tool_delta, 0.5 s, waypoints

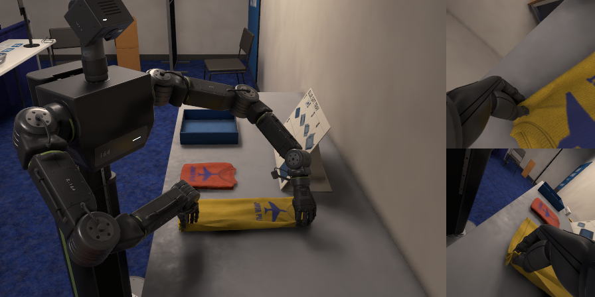R -121 785 982, 0 100 0, -3 0 100, 1, tips 13 33 104, 19 46 106, 3 46 105, -12 46 104, -26 47 94. L 246 785 994, 0 100 0, -13 0 99, 1, tips 13 -34 105, 18 -47 106, 4 -49 106, -12 -47 103, -25 -47 93. Base. Camera 808, 0 46 89, 100 -1 0

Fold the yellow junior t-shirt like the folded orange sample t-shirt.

R500496501500500500544t500478501i499522499m500523499r501522498l502523498 L500496501500500500544t500524499i499479499m499481499r502479499l502478498 B500500500
